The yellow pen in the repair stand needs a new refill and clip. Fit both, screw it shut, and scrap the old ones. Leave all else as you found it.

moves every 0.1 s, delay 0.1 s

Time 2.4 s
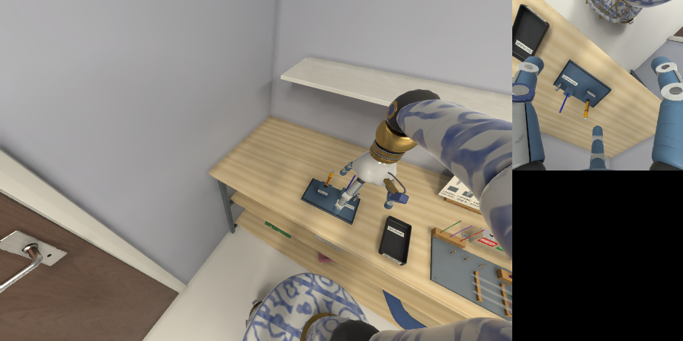C548 R571604324500600501409499541142t500418647i571541647m429541647e553530246

hold
B500503498
B499511493
B498521486
B498531479
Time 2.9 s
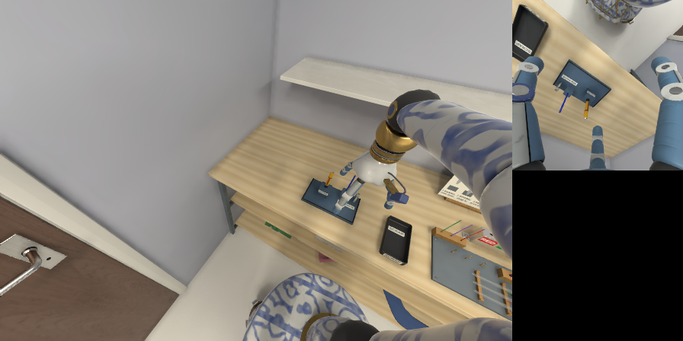C548 R571605324500600501409499541142t500418647i571541647m429541647e553530246

B497539474
B497543471
B497544470
B498543471
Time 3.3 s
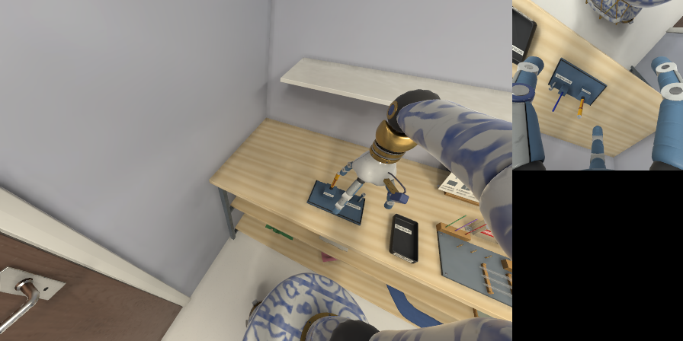C548 R571604324500600501409499541142t500418647i571541647m429541647e553530246

B498538475
B498531480
B498521486
B499510493
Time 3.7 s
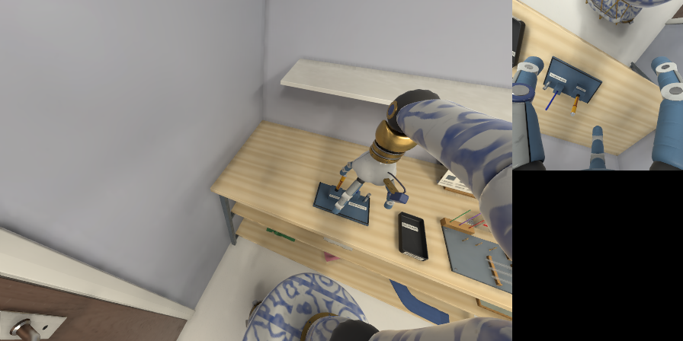C548 R571604324500600501409499541142t500418647i571541647m429541647e553530246

hold
hold
hold
hold
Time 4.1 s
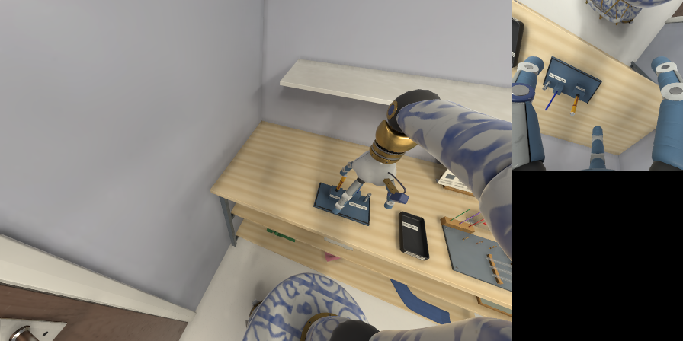C548 R571604324500600501409499541142t500418647i571541647m429541647e553530246

hold
R502501504500510500500t500502500i499499500m501499500
R504502509500522500500t500507500i494497500m506497500
R505503513500535500500t500512500i490494500m510494500
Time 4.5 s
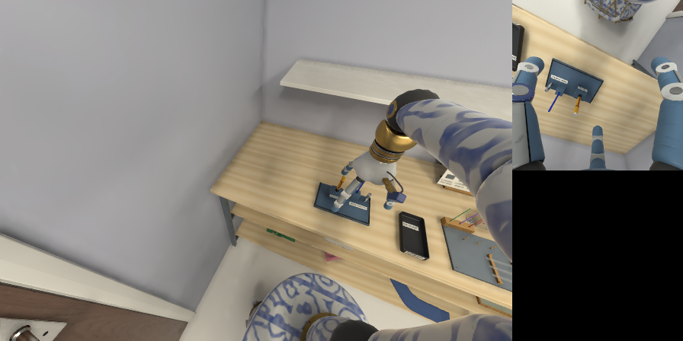C548 R571605326500600501416499555142t500421647i569539647m431539647e552530248

R505504514500544500500t500511500i490495500m510495500
R506504516500550499500t500509499i491495499m509495499
R507504518500550499500t500506500i491495500m509495500
R508505521501551499500t500505500i491494500m509494500
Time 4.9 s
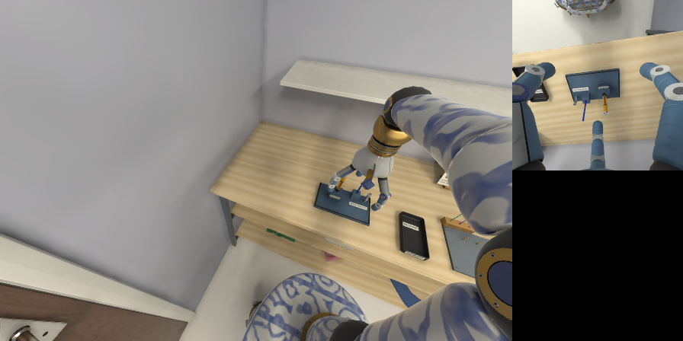C548 R574607333500600500469500595114t500434647i556532647m444532647e551531256

R509506523501551500500t500505500i490494500m510494500
R510506523501550500500t500507500i490494500m510494500
R510506523500550500500t500508500i490494500m510494500
R510506524500551499500t500508500i490494500m510494500
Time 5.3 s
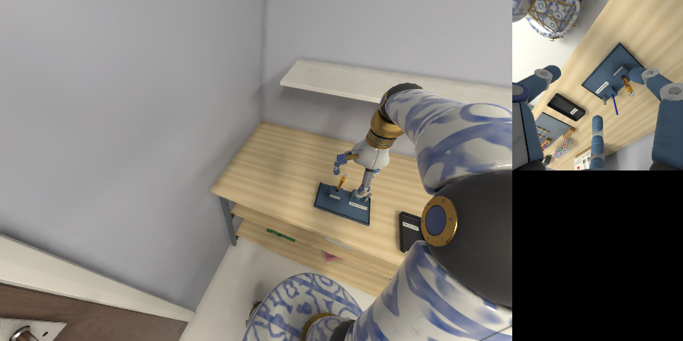C548 R578609342500600500540500592091t500442647i544525647m456525647e549534268

R509506524501551499500t500508500i490494500m510494500e492511530
R509506523501550499500t500508500i489494500m511494500
R509505523501550499500t500508500i489494500m511494500
R510507523501550499500t500511500i489494500m511494500
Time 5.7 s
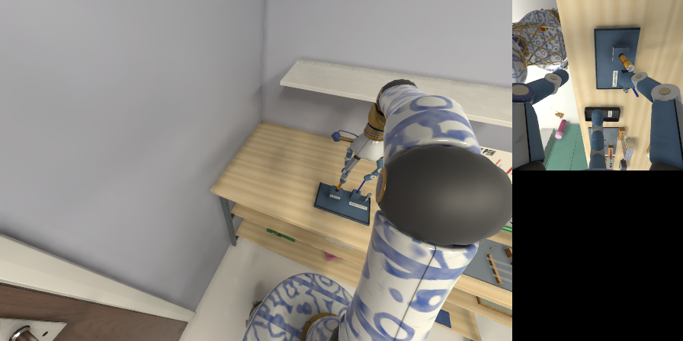C548 R582611353500600499591500541065t500452647i532518647m468518647e546539281

R509508522501550500500t500512500i491495500m509495500
R508510520501551500500t500512500i495497500m505497500
R507512517501550499500t500512500i497498500m503498500
R505513513501550499500t500503499i498499499m502499499e491514520
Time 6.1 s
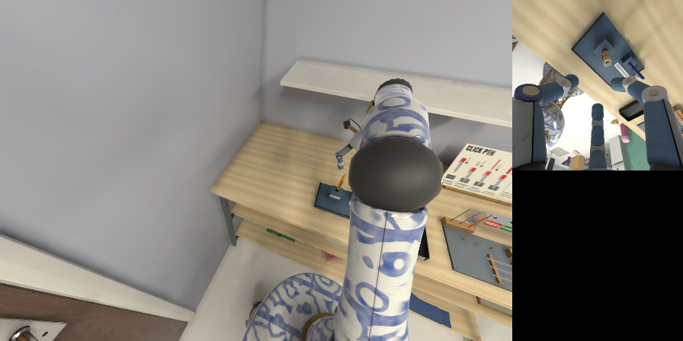C548 R585616361500600499595500470043t500467647i524514647m476514647e545546292

R504513510501550499500t500507497i488493495m512493495
R503513507501550499500t500503500i499500500m501500500
R502512505501550499500i502501501m498501501
R501511503500550500500t500501501
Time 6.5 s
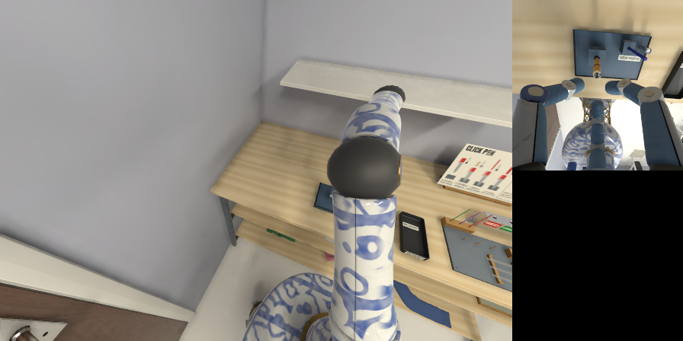C548 R586621365500600500551500414034t500472646i520512646m480512646e541551298

R501510502500550500500t500504499i496497498m504497498
R501509501500551499500t500512496i484491493m516491493
R500508500500549499500t500501500i499499500m501499500
R500507500500541499500i506504503m494504503e489511508
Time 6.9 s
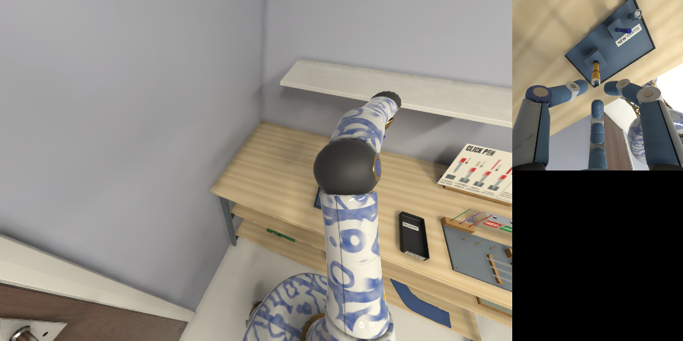C548 R586625365500600499482499402017t500479644i512507643m488507643e537555302

R501506500501530500500i510506504m490506504
R500504500501516500500t500498501
R500501500500505500500
hold
